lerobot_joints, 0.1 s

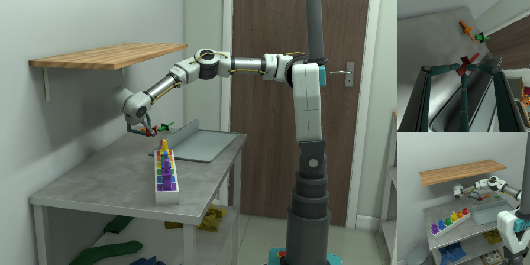R joints 104 -10 -124 54 95 -112 -147, 675 -95 60, -8 -77 -63, -89 -23 39, 18, tips 0 -17 200, 10 6 197, -15 10 199. Torso joints 259. Base. Camera 93 1641 567, 20 -94 -27, -98 -21 1
{"j1.pos": 103.6, "j2.pos": -10.3, "j3.pos": -124.3, "j4.pos": 54.3, "j5.pos": 94.9, "j6.pos": -111.9, "j7.pos": -147.2, "grip.pos": 10, "thumb_x.pos": 0.0, "thumb_y.pos": -17.3, "thumb_z.pos": 199.5, "index_x.pos": 9.9, "index_y.pos": 5.8, "index_z.pos": 197.2, "middle_x.pos": -14.7, "middle_y.pos": 9.6, "middle_z.pos": 199.4, "t1.pos": 259.1, "forward.pos": 0.0, "left.pos": 0.0, "turn_left.pos": 0.0}

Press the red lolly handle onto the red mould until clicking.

{"j1.pos": 107.1, "j2.pos": -8.3, "j3.pos": -122.9, "j4.pos": 62.5, "j5.pos": 95.1, "j6.pos": -111.4, "j7.pos": -139.0, "grip.pos": 2, "thumb_x.pos": 0.0, "thumb_y.pos": -12.0, "thumb_z.pos": 198.1, "index_x.pos": 9.8, "index_y.pos": 5.8, "index_z.pos": 197.3, "middle_x.pos": -10.1, "middle_y.pos": 2.2, "middle_z.pos": 197.3, "t1.pos": 259.1, "forward.pos": -0.1, "left.pos": -0.2, "turn_left.pos": 0.0}
